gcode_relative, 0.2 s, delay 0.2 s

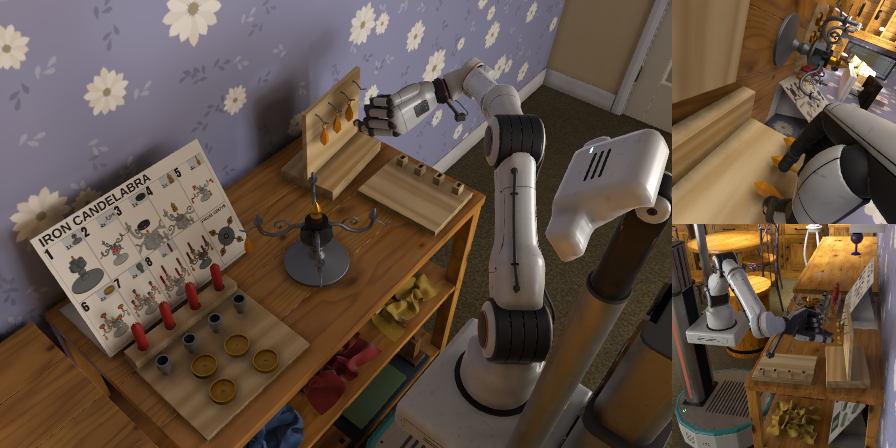R 694 -347 180, 93 16 -32, -21 97 -14, 21, tips 22 37 176, 22 96 178, 9 61 105, -14 58 94, -30 56 84. Base. Camera -103 727 1154, 44 -53 -72, -76 -65 1

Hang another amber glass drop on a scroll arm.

G91 G1 X14.7 Y2.8 Z-4.6 A0.0 B0.0 C0.0 S21.2
